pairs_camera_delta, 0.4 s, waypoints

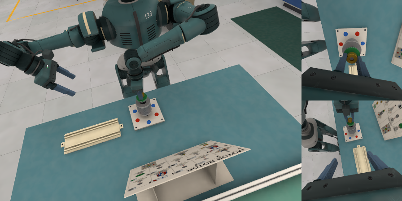R -318 -65 649, 58 38 72, 29 74 -61, 91. L -48 -31 781, 10 60 79, 3 79 -61, 30. Base. Camera 1591, -11 -60 -79

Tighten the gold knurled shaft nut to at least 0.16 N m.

R: position x=+0 y=+0 z=+0 rotation rx=+0.0 ry=-0.1 rz=-0.1 | L: position x=+1 y=+0 z=+0 rotation rx=+3.6 ry=+20.0 rz=+26.1 grip=-30 | base forward=+0 left=+0 turn_left=+0.0
